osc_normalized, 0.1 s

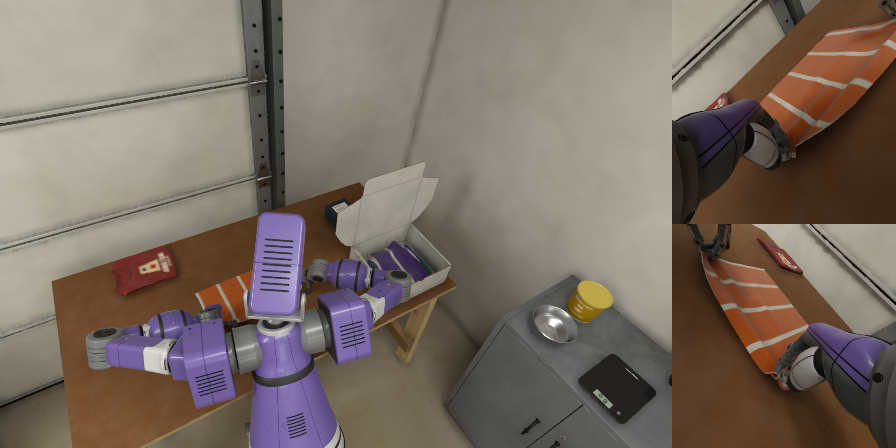R 445 -142 33, 0 0 -100, 73 69 0, 0, tips 15 48 121, 23 54 124, 4 55 124, -12 52 122. L 382 165 27, 0 0 -100, -100 9 0, 0, tips 15 -44 122, 20 -57 125, 5 -54 124, -13 -51 122. Base. Camera -488 106 1390, 65 -28 -70, -32 -94 8

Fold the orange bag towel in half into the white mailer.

[0.000, 0.002, 0.028, 0.000, 0.000, 0.000, 1.00, 0.000, 0.000, 0.000, 0.000, 0.000, 0.000, 0.000, 0.000, 0.000, 0.000, 0.000, 0.000, 0.004, -0.002, 0.004, 0.000, 0.000, 0.000, 1.00, 0.000, 0.000, 0.000, 0.000, 0.000, 0.000, 0.000, 0.000, 0.000, 0.000, 0.000, 0.000, 0.000, 0.000, 0.000]
